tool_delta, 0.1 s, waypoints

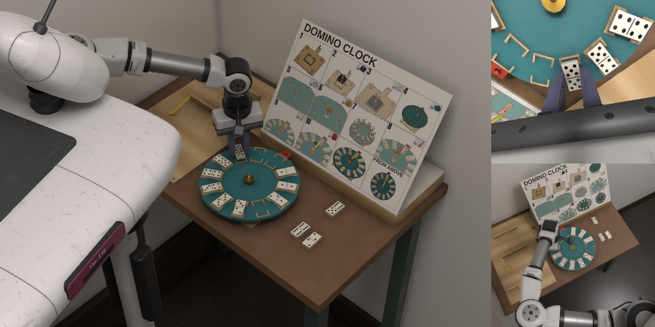R -39 1367 1430, 0 100 0, -96 0 -28, 21. Base. Camera 1422, -1 70 71, 100 2 0

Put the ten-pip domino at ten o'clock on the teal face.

R500499506500500501479 B499500500
